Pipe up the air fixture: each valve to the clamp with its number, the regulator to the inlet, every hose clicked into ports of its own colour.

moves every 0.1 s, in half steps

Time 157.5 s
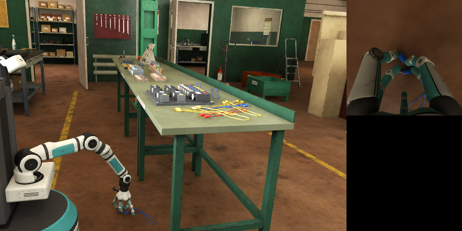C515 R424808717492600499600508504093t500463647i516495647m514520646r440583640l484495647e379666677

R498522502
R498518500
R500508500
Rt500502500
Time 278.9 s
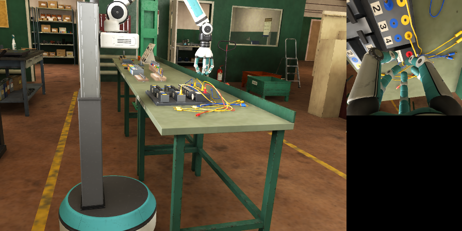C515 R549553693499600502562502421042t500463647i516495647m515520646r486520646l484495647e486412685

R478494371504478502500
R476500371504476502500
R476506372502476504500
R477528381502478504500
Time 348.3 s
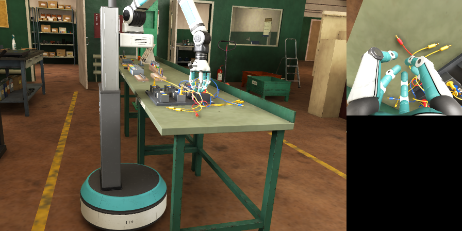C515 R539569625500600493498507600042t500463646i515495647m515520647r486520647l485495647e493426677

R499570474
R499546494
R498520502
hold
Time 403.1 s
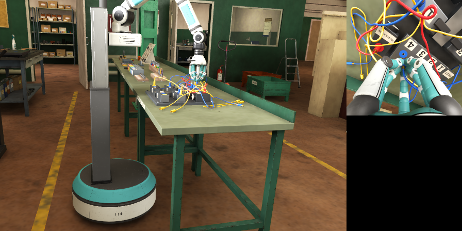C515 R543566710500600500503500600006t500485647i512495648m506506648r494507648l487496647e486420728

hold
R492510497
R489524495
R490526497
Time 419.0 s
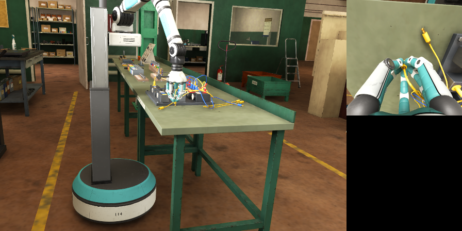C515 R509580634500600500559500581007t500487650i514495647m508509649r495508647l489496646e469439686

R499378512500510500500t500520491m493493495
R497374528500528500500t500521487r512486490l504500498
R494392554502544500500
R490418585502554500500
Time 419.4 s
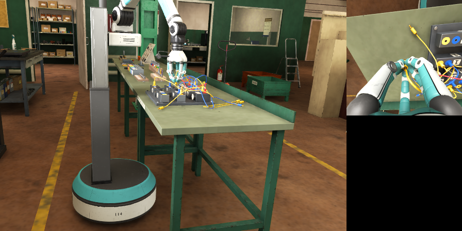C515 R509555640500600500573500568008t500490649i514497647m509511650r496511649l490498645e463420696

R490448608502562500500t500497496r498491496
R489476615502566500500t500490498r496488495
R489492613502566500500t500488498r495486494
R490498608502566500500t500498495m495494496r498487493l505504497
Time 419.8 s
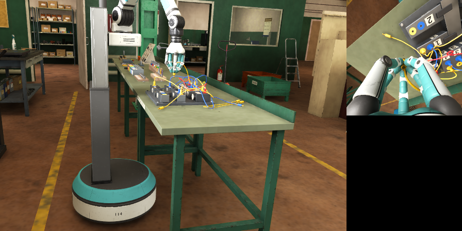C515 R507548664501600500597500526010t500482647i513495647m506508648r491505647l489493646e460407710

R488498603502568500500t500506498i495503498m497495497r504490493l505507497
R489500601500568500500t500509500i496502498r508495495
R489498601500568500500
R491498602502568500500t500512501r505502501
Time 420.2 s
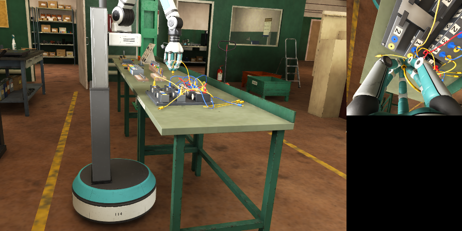C515 R504548686500600499597500475008t500485647i514496647m506509648r491505646l489493646e459401721

R491498602502568500500t500514499m496494496r506502500
R489500601502566500500t500514498r509501499
R488500607502566500500t500516493i496500498m494491494r511497496
R489498614502568500500t500515490i497499499m492490494r512493494
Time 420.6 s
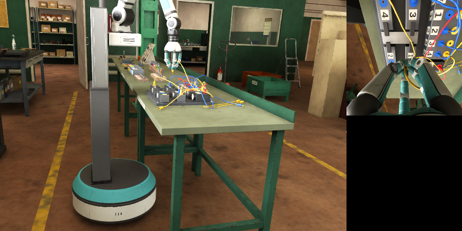C515 R502548709500600500573500432009t500491650i514496647m509513650r494512649l489499646e457397732

R488498619500566498500t500501495i498499499m491489493r512487490
R486498623500562498500
R488508625502554500500
R488526621502540500500t500501498
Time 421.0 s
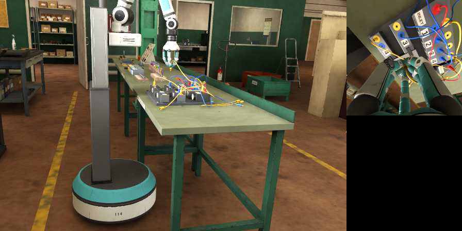C515 R500549736500600499535499406009t500488647i514493648m510510650r496510648l491498645e456394744

R491552600502526498500t500503498i497503498m490492494
R493578566t500506497r510490492
R496582534t500508497
R499562512502500500500t500510496
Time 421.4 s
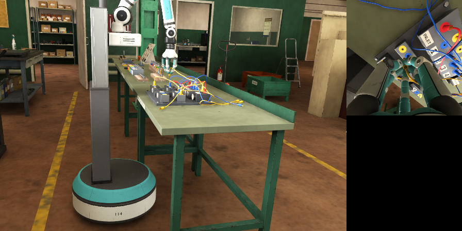C515 R498563752500600499524499403008t500488647i514493647m510510649r497510648l491498645e471403751

R500536502t500511495
hold
hold
R498498498
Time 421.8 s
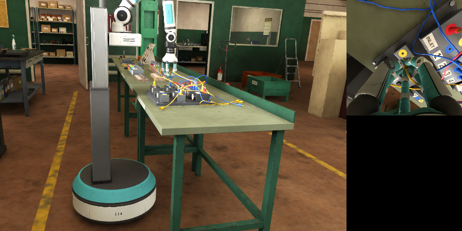C515 R498568752500600500524500403008t500489647i514494647m510511650r497510648l491499645e476406752

hold
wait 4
R498498498
R498498496
hold
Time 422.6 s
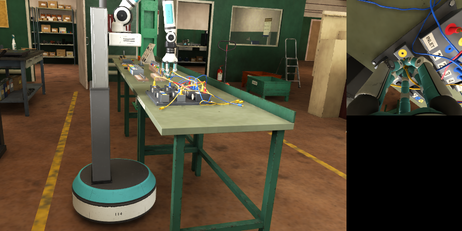C515 R499568752500600500524500403008t500489647i514494647m510511650r497510648l491499645e476406751

hold
hold
R495510509
R494522519
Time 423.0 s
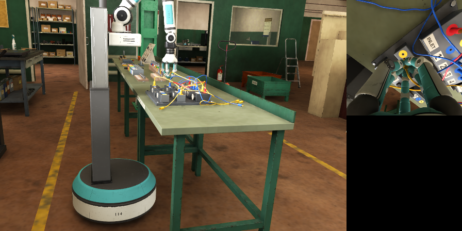C515 R498570753500600500524500403008t500489647i514494647m510511650r497510648l491499645e476407752

R494524513
R496520500
R495514491
R497510492
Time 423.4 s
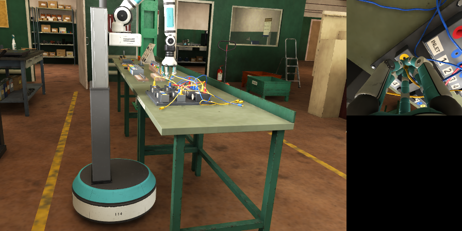C515 R498574754500600500524500403008t500489647i514494647m510511650r497510648l491499645e481411753

R497508494
R496506496
R496506496
R496504498
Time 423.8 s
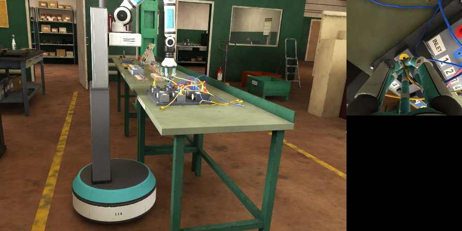C515 R497576753500600500524500403008t500489647i514494647m510511650r497510648l491499645e482412752

R496502500
R496502502t500501499
R496504502t500501498
R496506504
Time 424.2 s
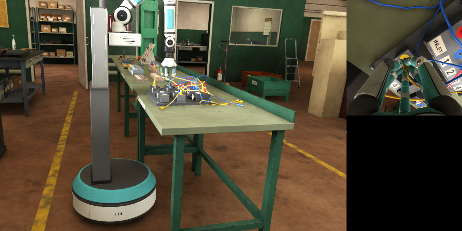C515 R497576754500600500524500403009t500488647i514494647m510510650r497510648l491498645e483412753

R496508502t500504496
R496510500t500506496
R496510500t500508496
hold
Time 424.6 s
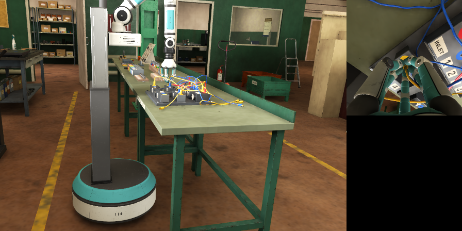C515 R497577754500600500524500403008t500488646i515493647m509510649r497510647l491498645e484414753

hold
Rt500502500
Ri497502499m493494496r507492495l502501499
R498502498t500501500i499501500m498498499r502497499l501500500
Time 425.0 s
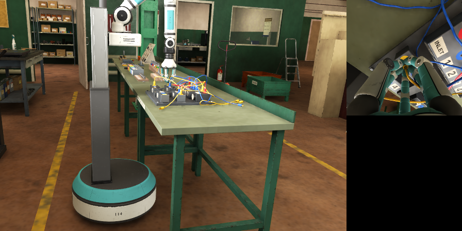C515 R497577754500600500524500403008t500488647i515493648m509510649r497510647l491498645e484414753

R502502496t500500499i501500500m500501500r500501500l499500500
Rt500500499m500501500r500501500
R500498498t500499499m500501499r500501499
R500490500i501500499m501501499r499501499l499500499
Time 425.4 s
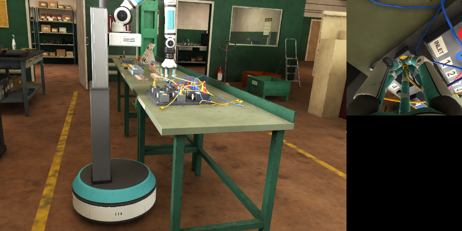C515 R497577754500600500524500403012t500486647i516493648m510512649r496511648l490498645e484414753

R500484500t500497500i503499500m502502500r498502499l497499500
R498480498t500495500i505499500m503505499r495505499l493497501
R498482498t500496500i503500500m502504499r493505499
R498490498i501501500m500502498r495503500
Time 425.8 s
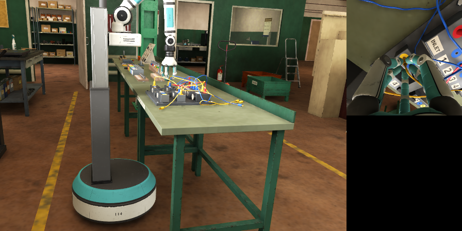C515 R498574754500600500524500403021t500482647i519492647m512516648r491515647l484495646e481411753

Ri498502499r497501500
Rm499499499r499499500
Rm499499499
Rt500508500i494502500m496495500r503494500l506502500
Rt500509500i494502500
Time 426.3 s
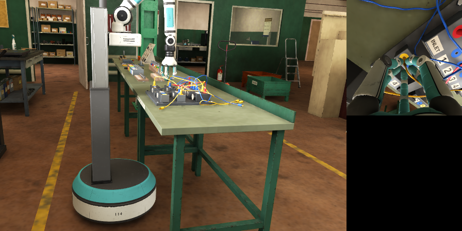C515 R498574754500600500524500403016t500485647i516495647m510513647r490513647l485496646e481411753

Rt500509500i494502500m496495500r504495500l506502500
Ri494502499m496495499r504495499l506501499
Ri494502499m496495499r503496499l506501499
Rl505501500
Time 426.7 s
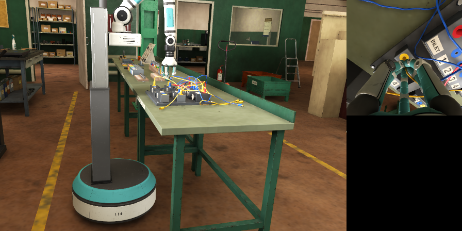C515 R498574754500600500524500403006t500491648i511496647m507509648r493510647l489497647e481411753

Ri494502499r502497499
Ri494502499
R498498500i494502499
Ri493503497m497496498
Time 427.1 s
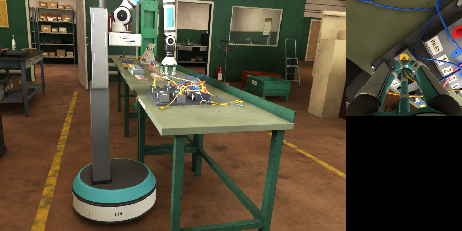C515 R498573754500600500524500403006t500490648i508498648m506509648r494510648l489497648e481410753

Ri495502498m496494497
Ri498500498m495492495
Ri498499498m495491494r503496498
R498500498i501497500m495490494r504494497l505501497
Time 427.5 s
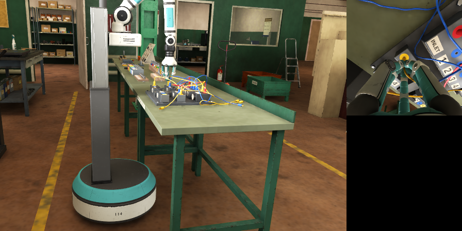C515 R498574754500600500524500403003t500490648i509497648m505507647r494508647l490497648e481410753

R498506498t500503498i502497500m496491494r506492497l507502496
R498514498t500505497i500499499m495491494r506493496l508503495
R498520500t500507495i498501498m495493494r506493496l509504494
R498524500t500509495i496503497m493494495r506494495l509506494
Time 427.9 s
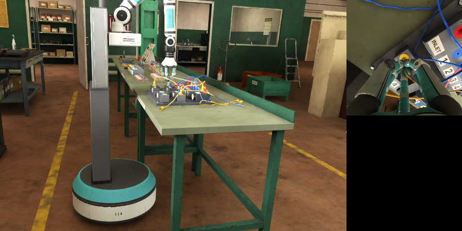C515 R498575754500600500524500403001t500490647i510496647m506505646r496506647l492496647e482412753

R498530500
R498530498
R498528498t500504499i496503499m497502501r498500499l501502500
R498526498t500505499i494504499m495502501l501503501
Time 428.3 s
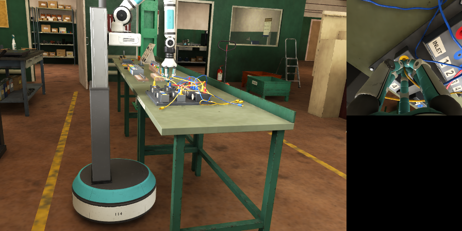C515 R498576754501600500524500403002t500490647i510497647m506507647r496507646l492497646e484413753

R498518498t500507498m492502500r497500499l502504500
R496512496t500508498i495504499m491500499r498498500
R497512494t500508497r499495500l504502499
R497512494t500508496m491496497r501492499l506501498
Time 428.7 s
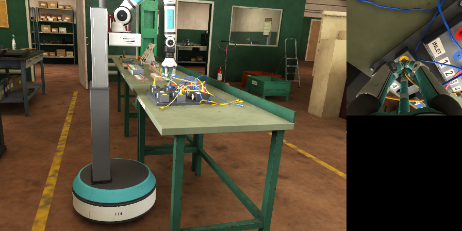C515 R498576754501600500524500403004t500492648i509498648m505509648r493509647l490498648e483413753

Rt500500498m500496497r502497499l503499498
Rt500498497i495503498m503497498l502498498
Rt500491500i505498501m505504501r496505501l494496501
Rt500491500i507499501m503506501r496505501l494497501
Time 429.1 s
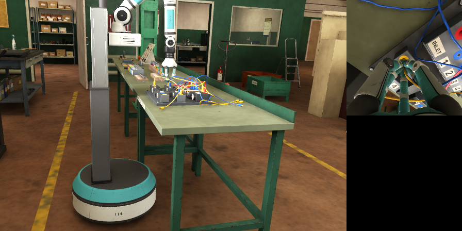C515 R498576754501600500524500403006t500489646i509497648m507509648r493508647l490497647e483413753

Rt500490500i507500501m502507501l492498502
Rt500490499i509501501m503508501r496505500l492500502
Rt500488501i512501504m502505502r496506501l499502501
Rt500484502i508501503m502503501r497504501l503502500
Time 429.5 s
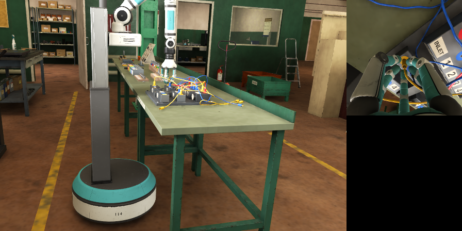C515 R498578754500600500524500403029t500473647i519498649m510518650r488516649l482496650e484414753

Ri500499501m502501500r498503500l504501499
Rt500492500i496498498m503502499r499502499l502500498
Ri496497498m505504500r498504499l499499499
Rt500499499i498498498m504503500r498503499l498498499
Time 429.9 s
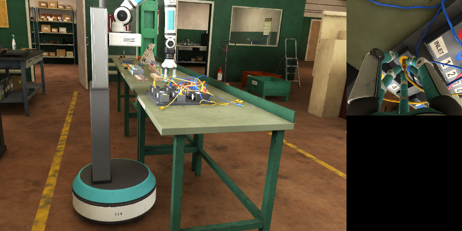C515 R498578754500600500524500403040t500463648i516496649m513520649r486519648l485496648e484414753

Rt500500499i499499498m502502499r499502499l499499499
Rm501500498
Rm500499498
R498496498
R498482500
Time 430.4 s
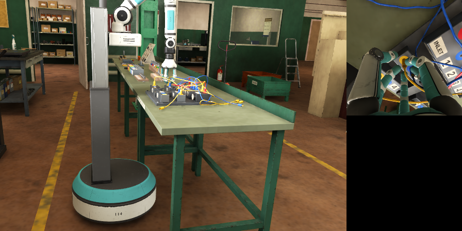C515 R498577754500600500524500403041t500463647i515495647m514519647r486520647l484495647e484414753

R498462502
R498442502
R496426502
R498422500
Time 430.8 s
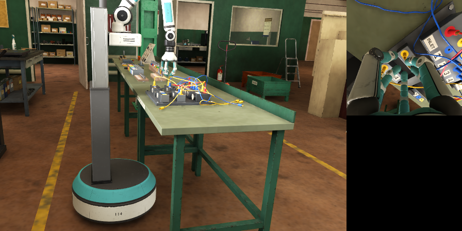C515 R497566754500600500524500403041t500463647i516495647m515519647r486520647l484495647e473404753

R498428500
R498446498
R498466498
R500484498
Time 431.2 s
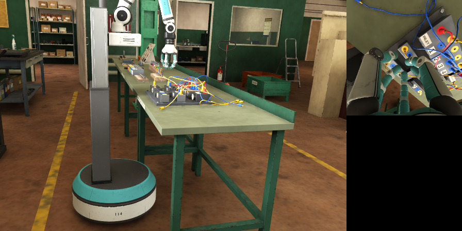C515 R497553754500600500524500403041t500463647i516495647m515519647r486520647l484495647e460396752

hold
hold
hold
B499500500
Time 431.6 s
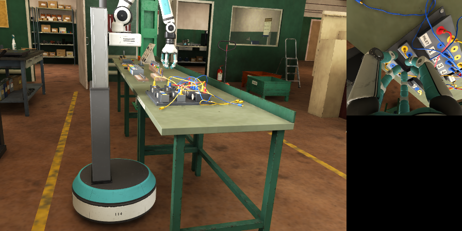C515 R497553754500600500524500403041t500463647i516495647m515519647r486520647l484495647e460396752

B491502500
B476505500
B462508500
B454510501
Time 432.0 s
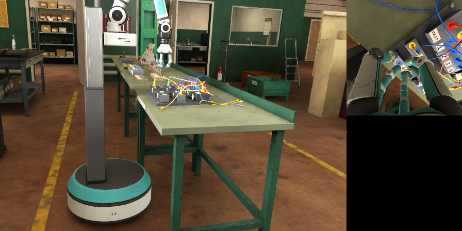C515 R489553754500600500524500403041t500463647i516495647m515519647r486520647l484495647e450396752

B454510501
B463508501
B478504500
hold
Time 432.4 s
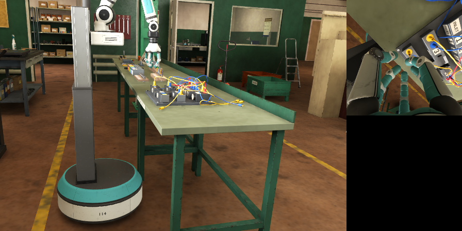C515 R470553753501600500524500403041t500463647i516495647m515519647r486520647l484495647e434396751

hold
hold
R496498500
hold
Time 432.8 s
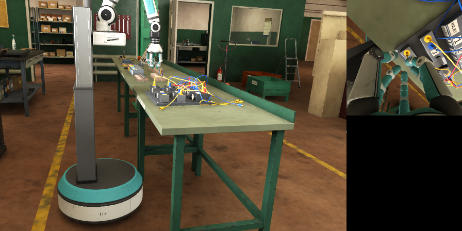C515 R472553753500600500524500403041t500463647i516495647m515519647r486520647l484495647e434396751

hold
hold
hold
hold
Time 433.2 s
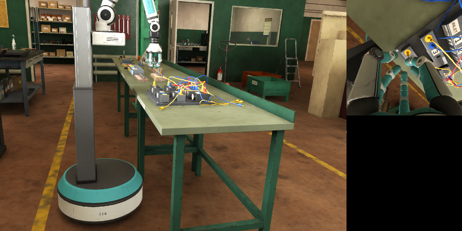C515 R472553753500600500524500403041t500463647i516495647m515519647r486520647l484495647e434396751

R521498510
R545498525
R572500542502502500500
R593500553502508500500
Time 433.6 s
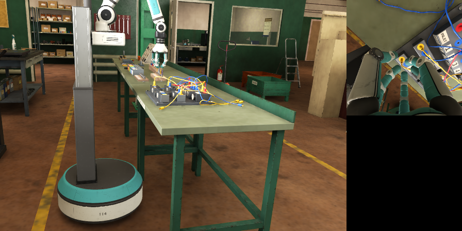C515 R484553760500600500523500403041t500463647i516495647m515519647r486520647l484495647e438398753

R602500560502520500500
R604498560502530500500
R606498561504538498500
R606498560504544498500
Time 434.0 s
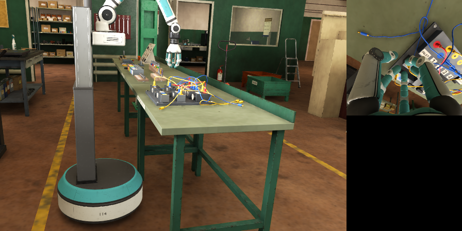C515 R507553774500600502498502400041t500463647i516495647m515519647r486520647l484495647e449406760

R604498560504548498500
R604498560504550498500
R606498561504550496500
R606500561504550496500
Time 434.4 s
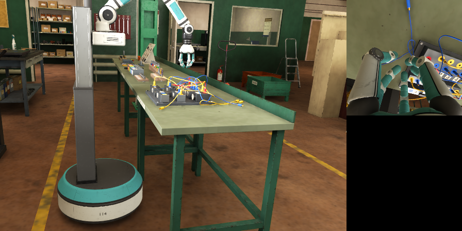C515 R531553788501600504462504408041t500463647i516495647m515519647r486520647l484495647e459417766

R604500560504548496500
R602506558504544496500
R595532553504538496500
R579560545502532496500
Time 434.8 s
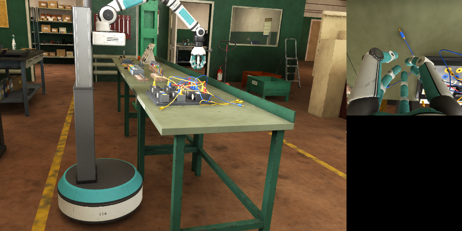C515 R553559801504600505435506424041t500463647i516495647m515519647r486520647l484495647e469433771

R551586528502520496500
R523596511
R506578501
R498550498
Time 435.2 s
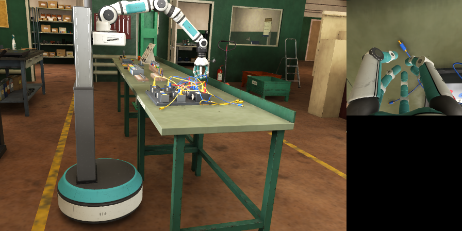C515 R558577804505600506430508429041t500463647i516495647m515519647r486520647l484495647e476452775

R496522496
hold
hold
R498498498
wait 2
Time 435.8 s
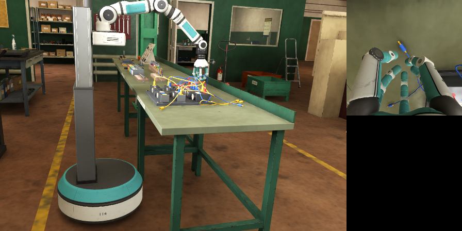C515 R558579804506600506431508428041t500463647i516495647m515519647r486520647l484495647e477454775

R504520498500502500500
R512542501500504500500
R516560504500504500500
R516564504500504500500
